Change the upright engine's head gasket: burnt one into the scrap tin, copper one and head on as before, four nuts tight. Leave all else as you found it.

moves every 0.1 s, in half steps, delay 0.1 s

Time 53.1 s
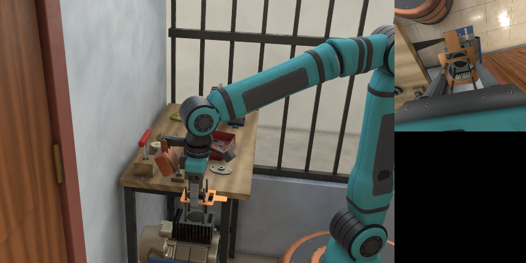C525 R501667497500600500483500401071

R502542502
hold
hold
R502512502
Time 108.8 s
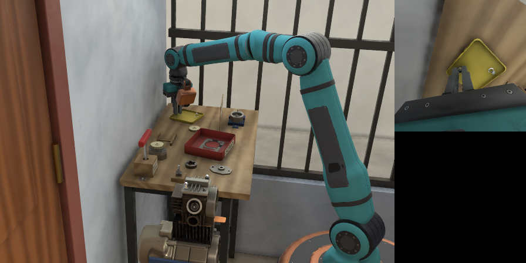C525 R483673665500600500590500544009

R501476498
hold
hold
hold
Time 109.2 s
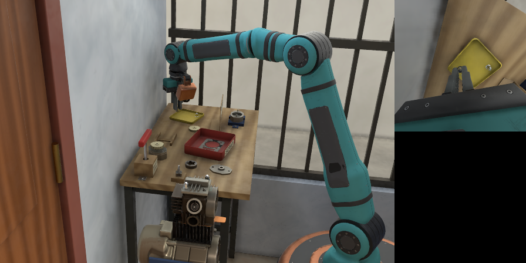C525 R483670665500600500590500544009

R501460498
R502424492500498500500
R506396461502492501500
R513398419502484501500
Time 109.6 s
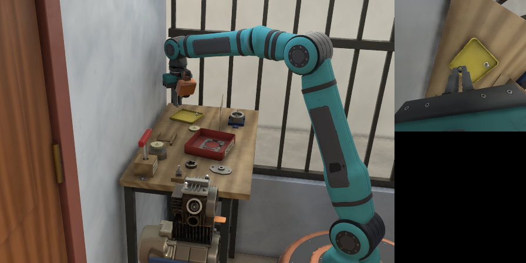C525 R483661664500600500589500545009

R519422377500474500500
R524448349500468500500
R524470336498466499500
R525478330500466500500
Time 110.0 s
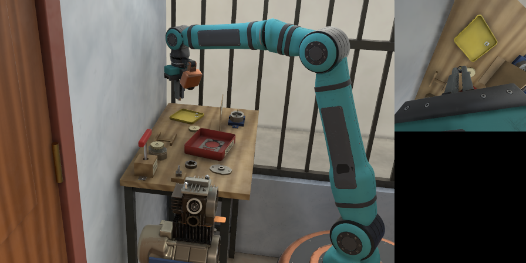C525 R485651645500600500582500557009

R524478330498466499500
R524478329500464500500
R524478329497464500500
R525478329499464501500
